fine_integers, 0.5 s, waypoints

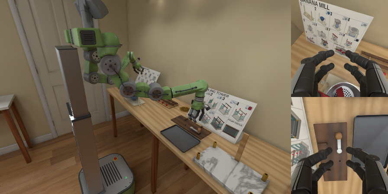R 585 -444 113, 0 0 -100, -100 0 0, 32, tips 19 -24 146, 18 24 146, -18 24 146, -18 -24 146. L 604 349 292, 61 24 -75, 37 -93 0, 25, tips 18 21 147, 18 -20 147, -18 -20 147, -18 20 147. Base. Camera -192 -956 668, 50 76 -41, 83 -55 1
58508,-44422,11291,22168,-22233,25,3168,1876,-2411,14628,1842,2356,14648,-1842,2402,14616,-1842,-2370,14631,60408,34907,29205,-27740,-5328,-10390,2488,1834,2051,14689,1842,-2037,14653,-1842,-2033,14657,-1842,1993,14686,0,0,0

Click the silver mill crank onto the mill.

58603,-44126,2581,22261,-22131,-11,3179,1878,-2413,14623,1842,2290,14656,-1842,2412,14611,-1842,-2325,14628,60422,34857,29153,-27751,-5327,-10370,2479,1914,2058,14709,1842,-2020,14654,-1842,-2053,14632,-1842,2014,14688,2,1,-2
